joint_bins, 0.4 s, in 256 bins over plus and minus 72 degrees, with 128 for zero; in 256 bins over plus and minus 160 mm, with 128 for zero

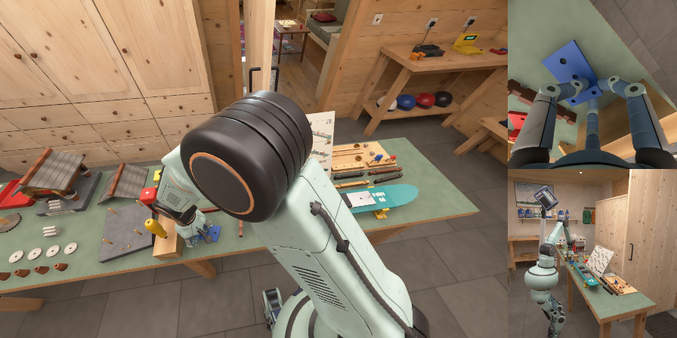R joints -50 34 109 -11 33 -44, 290 366 25, 0 0 -100, -22 98 0, 18, tips 0 -15 145, 15 9 145, -16 10 145. Torso joints 283. Base. Head -9 52. Camera 47 199 678, 61 -9 -78, -15 -99 0

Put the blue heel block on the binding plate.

128 128 128 128 128 128 6 128 128 128 128 128 128 128 128 128 128 128 128 128 128 128
